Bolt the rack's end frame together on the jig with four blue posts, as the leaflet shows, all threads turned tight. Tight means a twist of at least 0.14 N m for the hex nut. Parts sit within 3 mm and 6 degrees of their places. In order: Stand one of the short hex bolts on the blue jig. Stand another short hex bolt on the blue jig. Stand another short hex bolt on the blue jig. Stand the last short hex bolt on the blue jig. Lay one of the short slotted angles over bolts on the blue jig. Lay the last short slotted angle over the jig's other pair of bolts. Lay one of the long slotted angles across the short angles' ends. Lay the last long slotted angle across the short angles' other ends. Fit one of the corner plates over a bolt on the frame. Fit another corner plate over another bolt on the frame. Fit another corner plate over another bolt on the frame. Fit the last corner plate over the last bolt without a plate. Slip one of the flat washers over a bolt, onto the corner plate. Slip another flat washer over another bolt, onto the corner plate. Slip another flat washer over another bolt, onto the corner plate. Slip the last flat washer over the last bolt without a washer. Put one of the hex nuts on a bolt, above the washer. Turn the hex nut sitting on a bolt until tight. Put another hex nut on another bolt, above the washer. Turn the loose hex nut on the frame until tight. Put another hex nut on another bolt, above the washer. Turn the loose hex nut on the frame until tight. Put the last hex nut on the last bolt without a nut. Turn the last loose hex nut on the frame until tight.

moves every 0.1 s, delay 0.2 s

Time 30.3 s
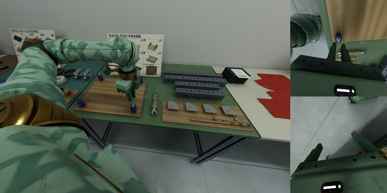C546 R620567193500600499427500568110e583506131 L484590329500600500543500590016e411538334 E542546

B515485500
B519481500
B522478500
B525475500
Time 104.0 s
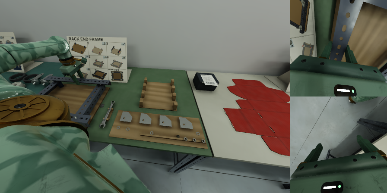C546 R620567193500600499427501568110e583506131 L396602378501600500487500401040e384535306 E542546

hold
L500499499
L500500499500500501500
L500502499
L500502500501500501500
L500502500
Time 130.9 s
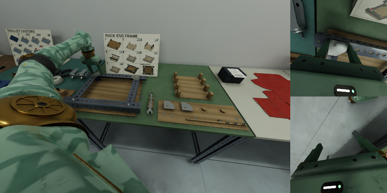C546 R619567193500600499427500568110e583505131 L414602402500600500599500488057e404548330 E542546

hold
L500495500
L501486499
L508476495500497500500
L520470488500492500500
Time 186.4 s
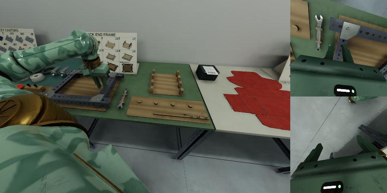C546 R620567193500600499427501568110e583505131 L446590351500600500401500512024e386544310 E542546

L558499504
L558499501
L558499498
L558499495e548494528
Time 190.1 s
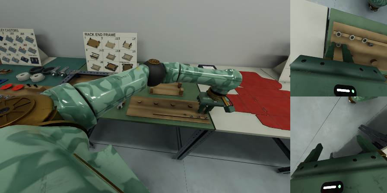C546 R620567193500600499427500568110e583505131 L578615325500600500401500512024e506551324 E542546

hold
hold
L499501499500500500497
hold
hold
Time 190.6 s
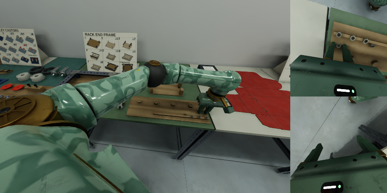C546 R620567193500600499427500568110e583505131 L578616325500600500401500512024e506552324 E542546

L500501500500500500497
hold
L500501500500500500497
hold
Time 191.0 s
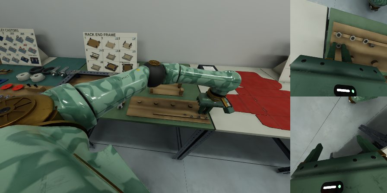C546 R620567193500600499427500568110e583505131 L578616325500600500401500512018e506552324 E542546

L499501500500500500497
hold
L499501500500500500497
hold
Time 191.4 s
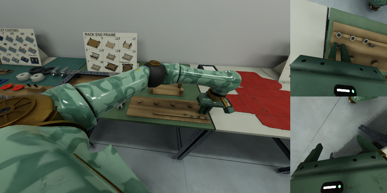C546 R620567193500600499427500568110e583505131 L578616325500600500401500512014e506552324 E542546

hold
L500492500
L500480500
L500464500
L498453499
L491449501
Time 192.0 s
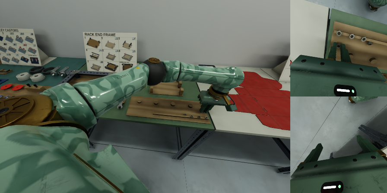C546 R619567193500600499427500568110e583505131 L578611325500600500401500512014e506550324 E542546

L482452503
L467465506
L453480508
L445493510
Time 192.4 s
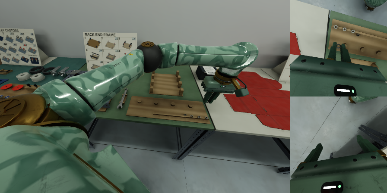C546 R620567193500600499427500568110e583505131 L573591326500600501401500512014e502539328 E542546

L444498510
L444500510
L444501510
L443501510
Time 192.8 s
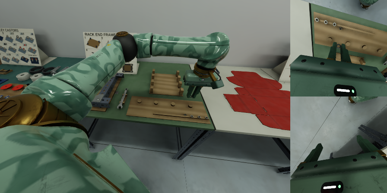C546 R620567193500600499427500568110e583505131 L552588330501600501401501512014e482535340 E542546

L444500510
L444500510
L444501510
L443501509
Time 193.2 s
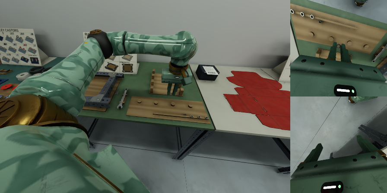C546 R620567193500600499427500568110e583505131 L529588335501600500401501512014e459534345 E542546

L444501508
L443500507
L443500506
L443500504500500500500
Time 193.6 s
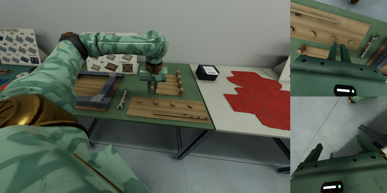C546 R620567193500600499427500568110e583505131 L506588339500600500401500512014e436536344 E542546

L444501502
L443501501
L443501499
L443501497
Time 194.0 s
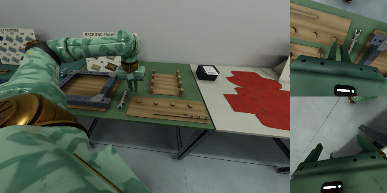C546 R620567193500600499427500568110e583505131 L483588340501600500401501512014e412539335 E542546

L443500496
L443500495
L444501494
L446502494e472511451
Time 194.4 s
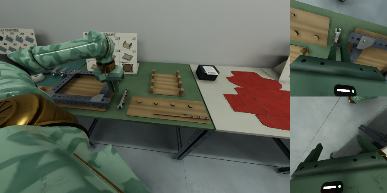C546 R620567193500600499427500568110e583505131 L460588340502600500401502512014e392543319 E542546

L452503494e479512456
L467508496e488510470
L482512498e494508483
L493509500
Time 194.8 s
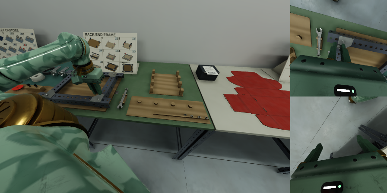C546 R620567193500600499427500568110e583506131 L439589338502600500401502512014e380548299 E542546

L498504500500500501500
hold
hold
hold
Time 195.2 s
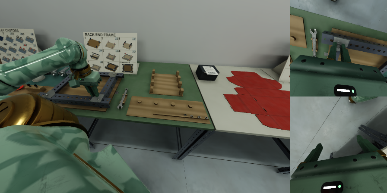C546 R620567193500600499427500568110e583506131 L436593337500600500401500512014e379551294 E542546

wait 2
L499506501
L499512502
L500514502
L500513501
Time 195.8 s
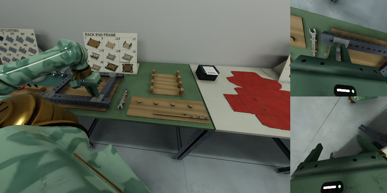C546 R620567193500600499427500568110e583506131 L436594338500600500401500512014e379551294 E542546

L500510500
L500507500e500505499
L500506500e501507499
L500506500
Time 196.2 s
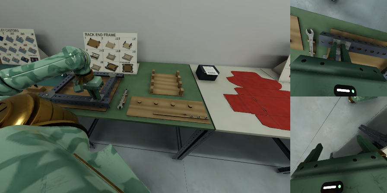C546 R620567193500600499427500568110e583506131 L436599338500600500401500512014e379552294 E542546

hold
hold
hold
hold
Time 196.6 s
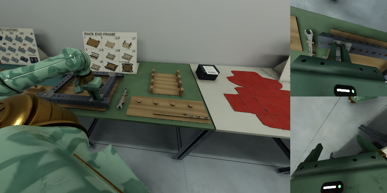C546 R619566193500600499427500568110e582505131 L436600338500600500401500512014e379553294 E542546

L500501499500500500510
hold
hold
hold
L499501500
